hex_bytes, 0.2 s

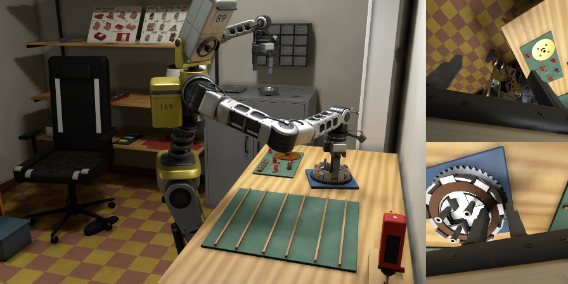R 430 582 1470, 0 100 1, -8 1 -100, 29. L 222 289 2011, 0 100 0, 46 0 -89, 110. Base. Camera 640, 0 30 95, 100 1 0

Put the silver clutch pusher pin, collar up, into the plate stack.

7F57F26F5800800800BB9800800800800800800000800800800
